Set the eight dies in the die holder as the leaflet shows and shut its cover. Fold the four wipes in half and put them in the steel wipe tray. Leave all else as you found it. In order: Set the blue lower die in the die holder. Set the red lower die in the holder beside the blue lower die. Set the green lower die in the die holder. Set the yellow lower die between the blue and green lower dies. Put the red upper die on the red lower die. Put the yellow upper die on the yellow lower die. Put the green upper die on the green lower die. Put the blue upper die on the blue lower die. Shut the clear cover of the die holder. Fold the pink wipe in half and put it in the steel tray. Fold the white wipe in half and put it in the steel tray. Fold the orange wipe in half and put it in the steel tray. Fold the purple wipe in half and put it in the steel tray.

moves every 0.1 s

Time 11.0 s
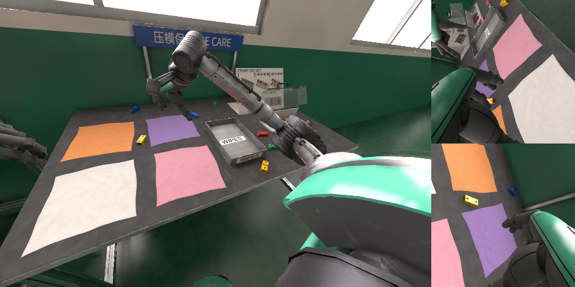C540 R470562358516595526415500553096t515488623i524605624m506606625r490540567l479538560e557555326 L400562293486595527411500455096t515512623i523394624m505394625r487443610l474430608e387557201 E463533

Lr503533451l505546452
Lr502508471l503518460
Ll500501480
Ll501500496
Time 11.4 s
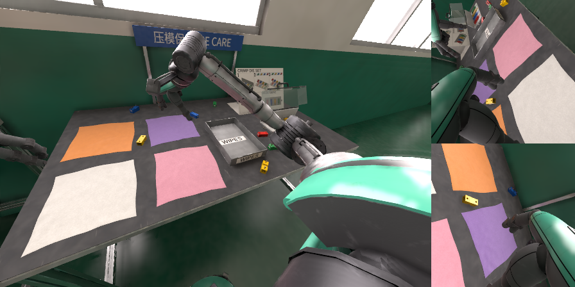C540 R470562358516595526415500553096t515488623i524605624m506606625r490540566l479539559e557555326 L400562293486595527411500455096t515512623i524395624m506394625r490461570l478462563e387557201 E463533

R500502500 L500502500r500499496l501499497
R500509501e496513501 L500509500e501515504
R500518501499500499500e492527502 L500517501r500500498e501528508
R499527501e492535503 L499526501499500499500r500500499e500536508
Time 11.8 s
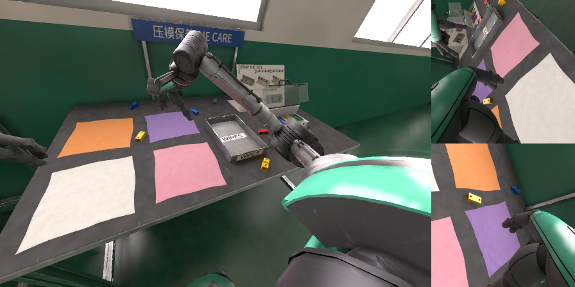C541 R471563357517595525415501553096t515488623i524605624m506606625r490540566l479539559e557556325 L402562292486595527411500455096t515512623i524395624m506394625r490460567l479461560e388559201 E463533

R498529501e494535503 L498529502e499535506
R499525500e495533504 L500526501e498532505
R501520500e494530505 L501519499e497529506
R501518499e494528506 L500518499e496528506
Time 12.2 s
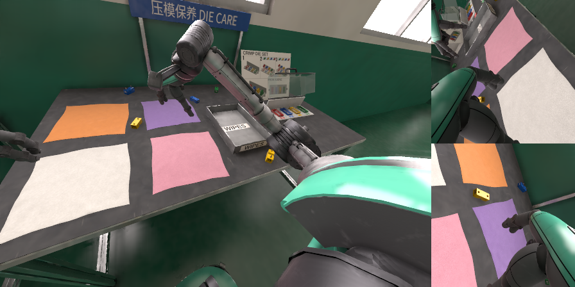C544 R475562353517595525415501553096t515488623i524605624m506606625r490540566l479539559e558559322 L405562288487595527411500455096t515512623i524395624m506394625r490460567l479461560e391561199 E463533

R500520499e494529506 L500520500e496529506
R500520500e493529506 L500520500e496529506
R500518500e493529506 L500518499e496528506
R501514499e491527507 L501513499e495526508
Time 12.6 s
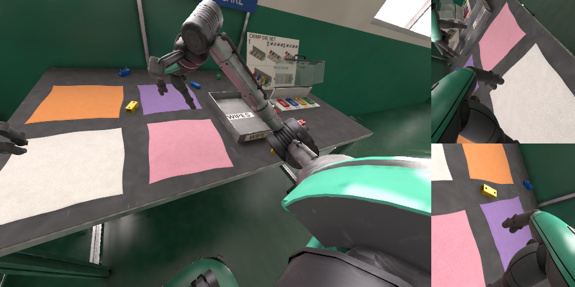C546 R479558348517595525416501554096t515488623i524605624m506606625r490540566l479539559e560559319 L409558283487595527410500456096t515512623i524395624m506394625r490460567l479461560e392561197 E463533

R501505498501500500500e490521507 L501505499501500500500e495519509
R501498499e494510504 L501499499e497509506
L501497499
R501498499
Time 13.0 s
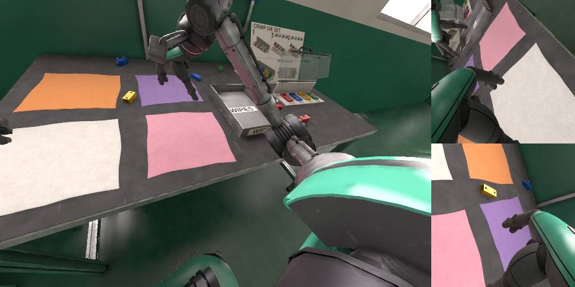C547 R481553346517595526416500554096t515488623i524605624m506606625r490540566l479539559e559560319 L410553282487595528410500456096t515512623i524395624m506394625r490460567l479461560e392561199 E463533

hold
hold
Re506495501
Re515484503
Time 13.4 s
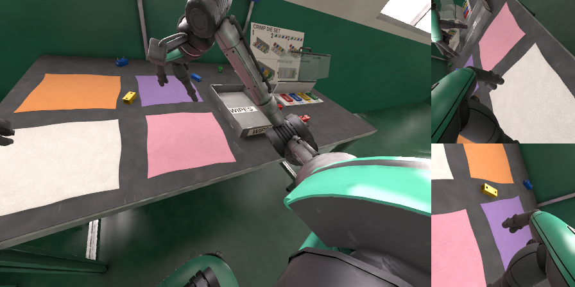C547 R481554346517595526416500554096t515488623i524605624m506606625r490540566l479539559e560559319 L410554282487595528410500456096t515512623i524395624m506394625r490460567l479461560e392561198 E463533

Re520475504
R500499499500500501500e521472504
Re519473502
Re517474501
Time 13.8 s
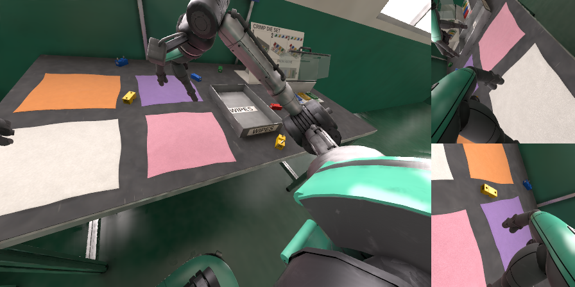C547 R481554346517595526416500554096t515488623i524605624m506606625r490540566l479539559e567548320 L410554282487595528410500456096t515512623i524395624m506394625r490460567l479461560e392561198 E463533

Re514475500
hold
hold
hold
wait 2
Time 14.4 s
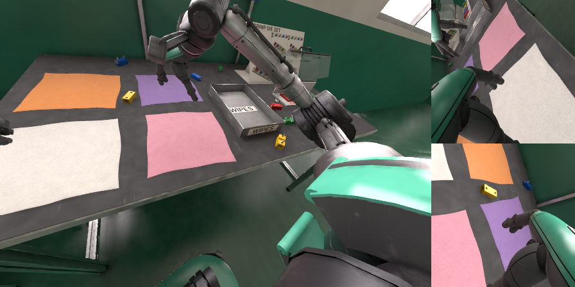C547 R481553346517595526416500554096t515488623i524605624m506606625r490540566l479539559e571541320 L411553282487595528410500456096t515512623i524395624m506394625r490460567l479461560e392561199 E463533

B503498502
B508495506
B514492510
B519490513
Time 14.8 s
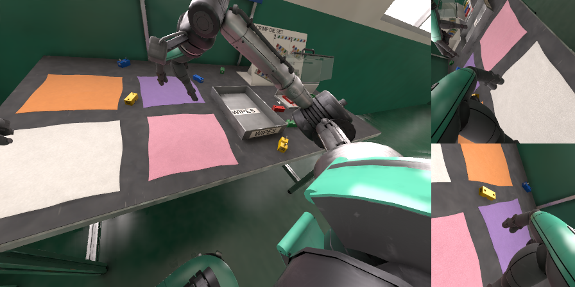C547 R481553346517595526416500554096t515488623i524605624m506606625r490540566l479539559e570541322 L411553282487595528410501456096t515512623i524395624m506394625r490460567l479461560e392561200 E463533

B524487517
B529485520
B532483522
B535481524
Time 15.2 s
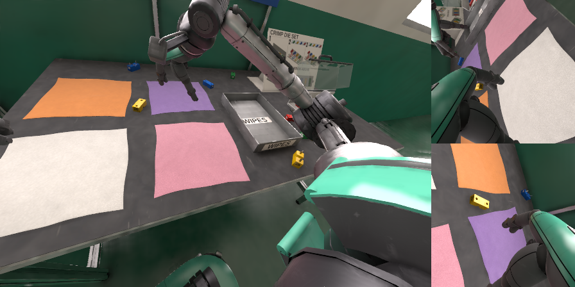C547 R481553346517595526416500554096t515488623i524605624m506606625r490540566l479539559e571541321 L411553282487595528410500456096t515512623i524395624m506394625r490460567l479461560e392561199 E463533

B537480526
B538479527
B538479527
B537480526
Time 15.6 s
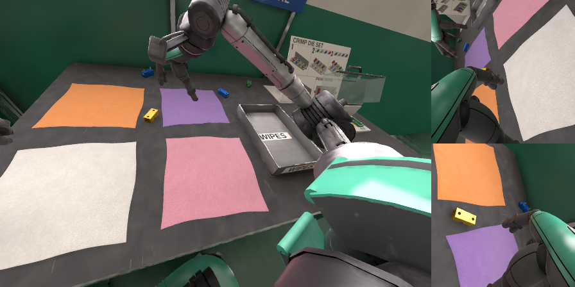C547 R481553346517595526416500554096t515488623i524605624m506606625r490540566l479539559e571541320 L411553282487595528410500456096t515512623i524395624m506394625r490460567l479461560e392561198 E463533

B536481525
B533482523
B530484521
B526486518
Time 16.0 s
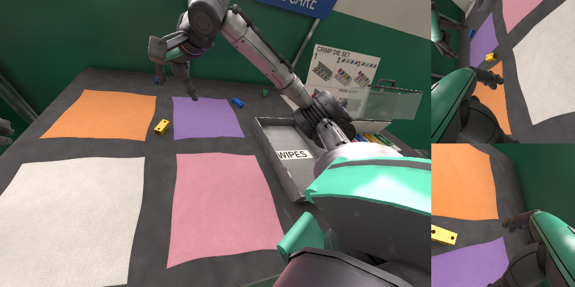C547 R481554346517595526416500554096t515488623i524605624m506606625r490540566l479539559e570541322 L411554282487595528410500456096t515512623i524395624m506394625r490460567l479461560e392561199 E463533

B522488515
B516491512
B511494508
hold
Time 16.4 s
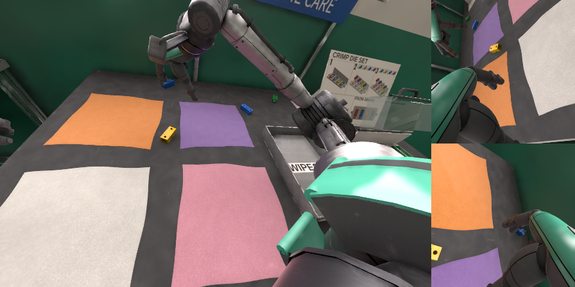C547 R481554346517595526416500554096t515488623i524605624m506606625r490540566l479539559e571541320 L411554282487595528410500456096t515512623i524395624m506394625r490460567l479461560e392561198 E463533

hold
hold
hold
hold
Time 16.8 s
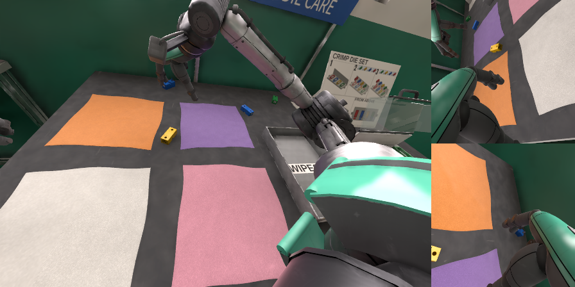C547 R481553346517595526416500554096t515488623i524605624m506606625r490540566l479539559e571541321 L411553282487595528410501456096t515512623i524395624m506394625r490460567l479461560e392561199 E463533

R496502511t500502500i500496501m500498500
R492502522t500507501i500490501m500493500
R488504533499500501500t500512501i500485501m500488500
R485505540t500514501i500488500m500488500
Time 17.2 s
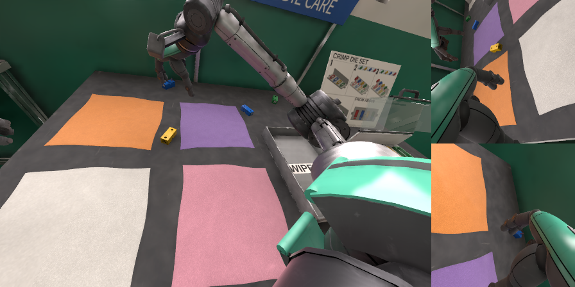C547 R478554354516595525416500554088t515494624i524595626m506600625r490540566l479539559e567542321 L411553282487595528410500456096t515512623i524395624m506394625r490460567l479461560e392561199 E463533

R484507543499501501500t500511500i500489500m500488500
R484506543t500510500i500489500m500488500
R484505543500500501500t500511500i500495500m500488500
R484505543500500501500t500506500i500496500m500495500
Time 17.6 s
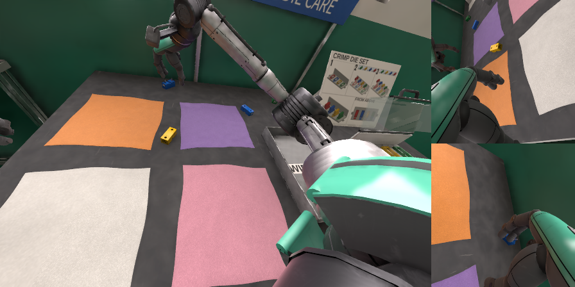C547 R471557372516596523416501555060t515508624i524582626m506585625r490540566l479539559e557543323 L411553282487595528410500456096t515512623i524395624m506394625r490460567l479461560e392561198 E463533

R484506543500500501500t500505500i500497500m500495500
R484506543500500501500i500498500m500498500e471492502
R484506543500500501500t501514498i499493499m500492498r500501498l500501498
R484506543t500501500i500498500m500499500r500501500l500501500
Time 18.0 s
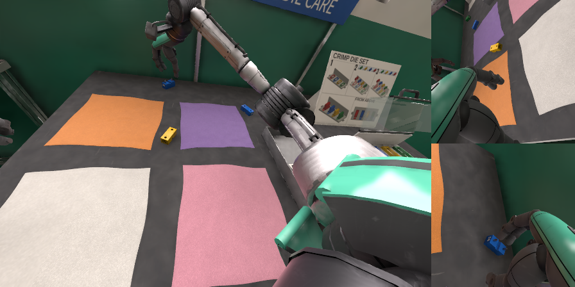C547 R464560390516596521416501555049t515515624i524579625m506579625r490540566l479539559e544540324 L411553282487595528410500456096t515512623i524395624m506394625r490460567l479461560e392561198 E463533

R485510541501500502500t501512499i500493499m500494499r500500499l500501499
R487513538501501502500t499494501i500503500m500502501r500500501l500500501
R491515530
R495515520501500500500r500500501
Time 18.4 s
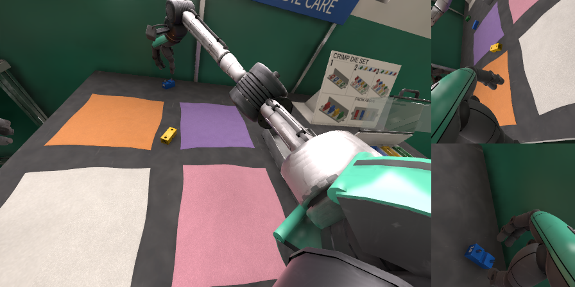C547 R459566406514597520417501555046t515517624i523578625m506578625r490540566l478539559e526535321 L411553282487595528410500456096t515512623i524395624m506394625r490460567l479461560e392561198 E463533

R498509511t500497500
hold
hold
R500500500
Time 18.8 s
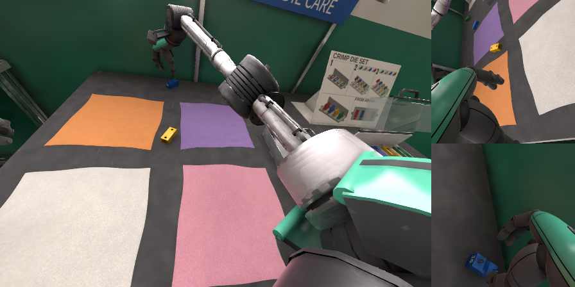C547 R458568408514597521417500555050t515514624i523579625m506579625r490540566l478539559e521532320 L411553282487595528410500456096t515512623i524395624m506394625r490460567l479461560e392561199 E463533

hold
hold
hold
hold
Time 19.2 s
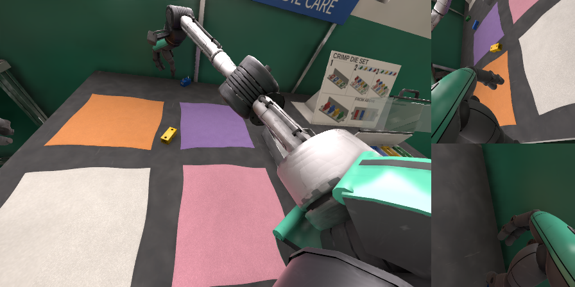C547 R458568409514597521417500555050t515514624i523579625m506579625r490540566l478539559e521533320 L411553282487595528410500456096t515512623i524395624m506394625r490460567l479461560e392561199 E463533

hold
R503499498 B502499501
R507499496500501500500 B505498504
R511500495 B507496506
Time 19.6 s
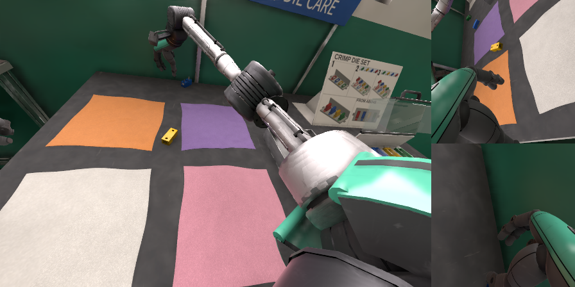C547 R460568408515597522417500556050t515514624i523579625m506579625r490540566l478539559e525535321 L411553282487595528410501456096t515512623i524395624m506394625r490460567l479461560e392561199 E463533

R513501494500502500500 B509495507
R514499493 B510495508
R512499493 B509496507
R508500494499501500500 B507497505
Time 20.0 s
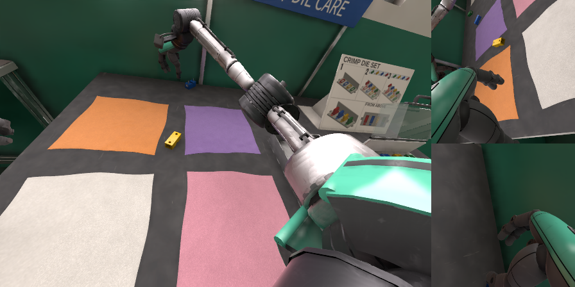C547 R465568404515596522418500557050t515514624i523579625m506579625r490540566l478539559e535539323 L411554282487595528410501456096t515512623i524395624m506394625r490460567l479461560e392561198 E463533

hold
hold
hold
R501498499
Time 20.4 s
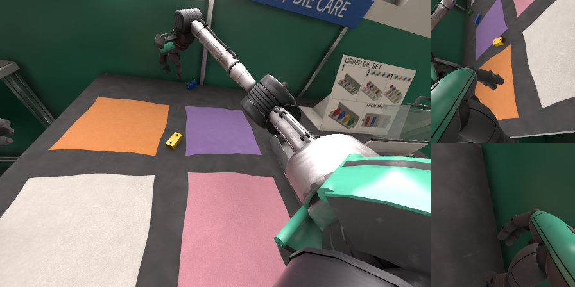C547 R466568404515597521418500558050t515514624i523579625m506579625r490540566l478539559e536540324 L411553282487595528410500456096t515512623i524395624m506394625r490460567l479461560e392561199 E463533

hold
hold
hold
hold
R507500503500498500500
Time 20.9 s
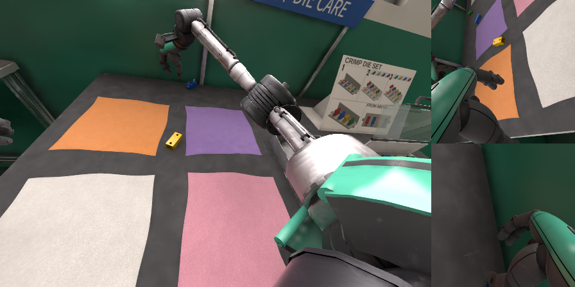C547 R466568404515597521418500558050t515514624i523579625m506579625r490540566l478539559e536540323 L411553282487595528410500456096t515512623i524395624m506394625r490460567l479461560e392561199 E463533

R514501508500496500500
R521502512500495500500
R524502514500494500500
R525504514501493500500
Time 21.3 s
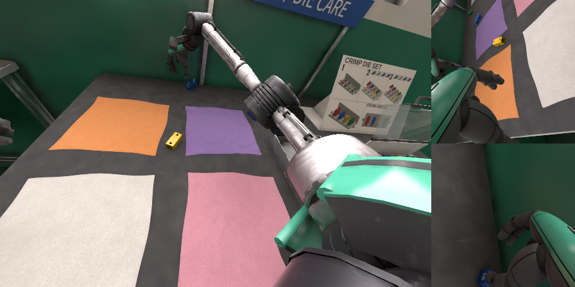C547 R474569409514597522415501552050t515514624i523579625m506579625r490540566l478539559e539540324 L411553282487595528410500456096t515512623i524395624m506394625r490460567l479461560e392561198 E463533

R521507512501494500500
R513511507
R505512502500499500500
R501508500
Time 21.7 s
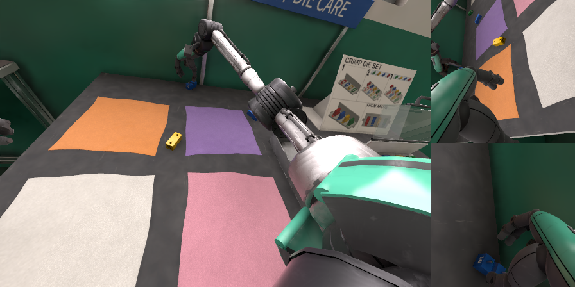C547 R480573412513597523412500547050t515514624i523579625m506579625r490540566l478539559e542542324 L411553282487595528410500456096t515512623i524395624m506394625r490460567l479461560e392561198 E463533

hold
hold
hold
R503502502
R505504504
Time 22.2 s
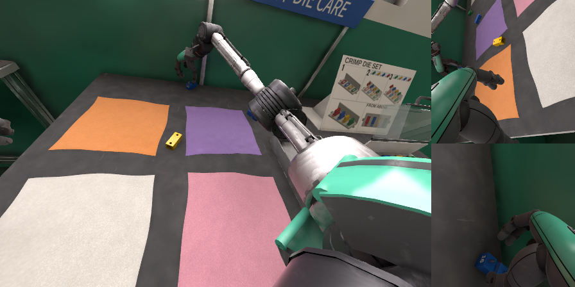C547 R480574412513596523412500547050t515514624i523579625m506579625r490540566l478539559e542542324 L411553282487595528410500456096t515512623i524395624m506394625r490460567l479461560e392561199 E463533

R508505506
R508506507500501501500
R507508506
R505511504
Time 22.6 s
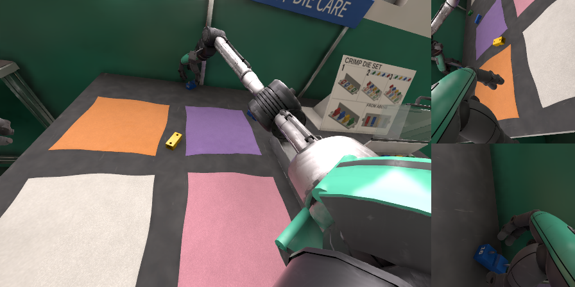C547 R483577415512597523412500548050t515514624i523579625m506579625r490540566l478539559e541542324 L411553282487595528410500456096t515512623i524395624m506394625r490460567l479461560e392561199 E463533

R503509503
R501507501
hold
hold
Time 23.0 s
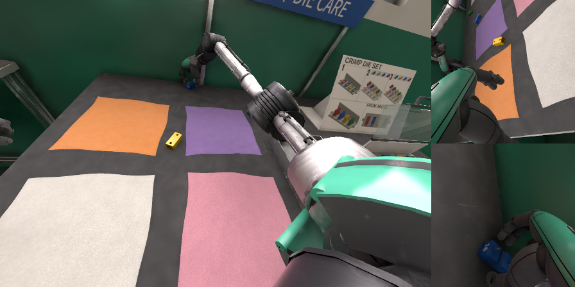C547 R484580416512597523412500548050t515514624i523579625m506579625r490540566l478539559e541543324 L411553282487595528410500456096t515512623i524395624m506394625r490460567l479461560e392561198 E463533

hold
R500500500
Rt500503500i500498500m500497500
R500501500t500506500i500496500m500495500
Ri500496500
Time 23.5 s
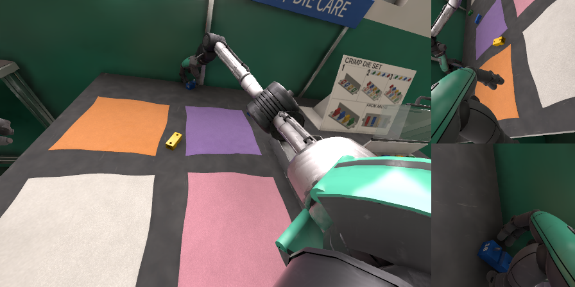C547 R484580416512597523412500548046t515516624i523578625m506576625r490540566l478539559e541543324 L411553282487595528410500456096t515512623i524395624m506394625r490460567l479461560e392561199 E463533

Rt500505500i500495500m500495500
R500500499t500504500i500496500m501495500
Rt500504500i500496500m501495500
Rt500504500i500496500m500495500
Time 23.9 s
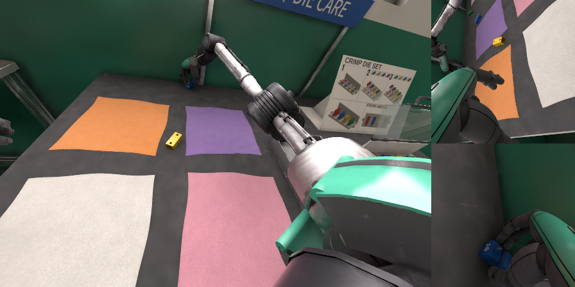C547 R484581416512597523412500548036t515521624i523573625m506571625r490540566l478539559e541544324 L411553282487595528410500456096t515512623i524395624m506394625r490460567l479461560e392561199 E463533

Rt500504500i500496500m500495500
Rt500504500i500496500m500495500
Rt500505500i500496500m500495500
Rt500505500i500496500m499500500
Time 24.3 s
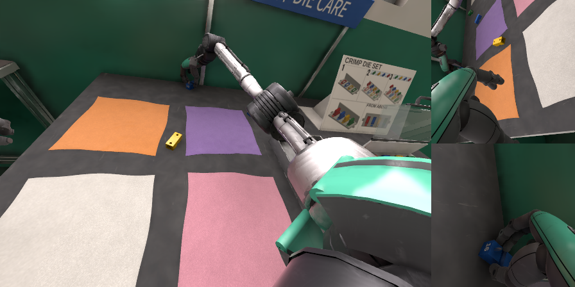C547 R484581416512597523412500548025t515527625i523568625m507565626r490540566l478539559e541544324 L411553282487595528410500456096t515512623i524395624m506394625r490460567l479461560e392561198 E463533

Rt500505500i500496501m500501500
Rt499500500i500496501
Rt500501500i501500500m500498500
Rt501515495i499493497m500491497r500500498l501500499
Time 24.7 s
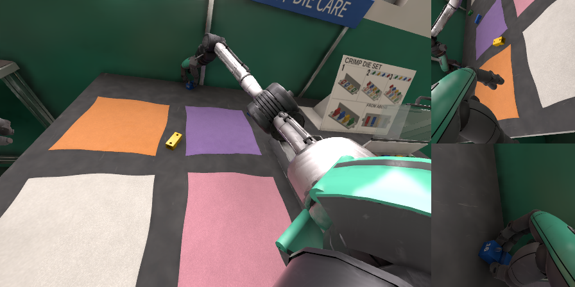C547 R484581416512597523412500548022t515528625i524566626m506566626r490540566l478539559e541544324 L411553282487595528410500456096t515512623i524395624m506394625r490460567l479461560e392561199 E463533

Rt503530488i498486494m499485493r500500497l501500497
Rt505538482i497481493m499481491
Rr500500497
Rr500500497l500500498
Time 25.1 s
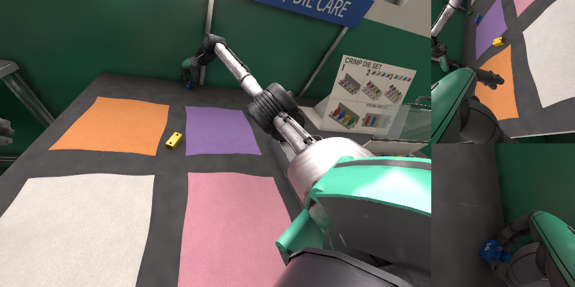C547 R484581416512597523412500548018t515532624i523564625m506564625r490540563l479539556e541544323 L411553282487595528410500456096t515512623i524395624m506394625r490460567l479461560e392561198 E463533

R500498500i498481493l500500498
Rr500500497l500501498
hold
Rr500501497l500501498
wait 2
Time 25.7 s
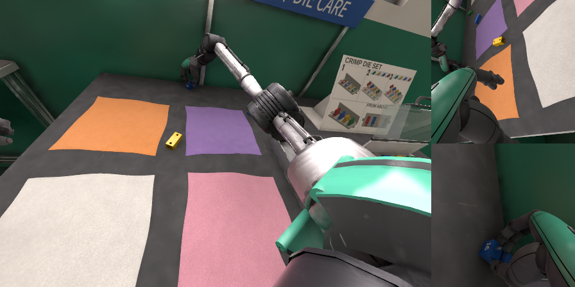C547 R484581416512597523412500548018t516532624i523565625m506564625r490541558l479541553e541544323 L411553282487595528410500456096t515512623i524395624m506394625r490460567l479461560e392561198 E463533

R500488499t504535483r500501498l500501498
R501478499
R503470496
R505469491500498500500r499501499
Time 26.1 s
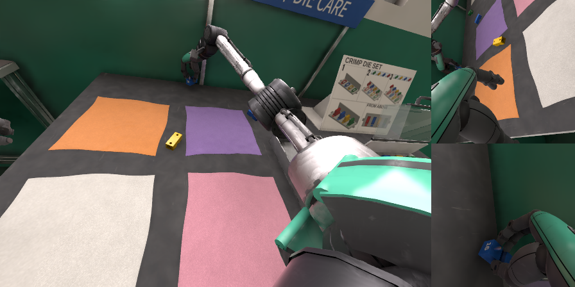C547 R484574415512597523412500548018t516532624i523565625m506564625r490542556l478542551e542541324 L411553282487595528410500456096t515512623i524395624m506394625r490460567l479461560e392561198 E463533

R510476482500493500500
R515485473500489500500e538507499
R520491468500487499500e545509496
R521493465500487500500
